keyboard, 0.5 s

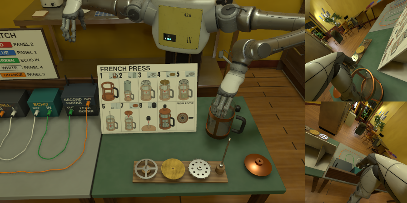R -345 478 1008, 0 100 0, -30 0 -95, 104, tips 9 -10 133, 25 112 135, 7 113 135, -11 113 131. L 268 650 695, 0 100 0, 53 0 85, 91, tips 9 6 133, 25 -100 137, 7 -103 135, -11 -99 131. Base. Camera 803, -1 67 74, 100 2 0

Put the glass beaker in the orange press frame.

L> z12 thumb 0 7 -1 index -1 -10 -1 middle -1 -11 0 ring 0 -10 0
